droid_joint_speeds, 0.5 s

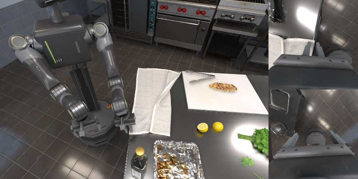R joints 54 -17 65 -6 -116 22, 601 7 71, 0 0 -100, 0 -100 0, 110. L joints 41 5 76 -2 -105 -15, 649 224 23, 21 13 -97, -34 -92 -20, 20. Torso joints 766. Camera 1060 115 834, -64 23 -73, 35 94 -1

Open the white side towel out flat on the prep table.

[0.00, 0.00, 0.00, 0.00, 0.00, 0.00, 0.00, 0.02, 0.03, 0.07, 0.03, -0.09, -0.01, 0.72, 0.000]
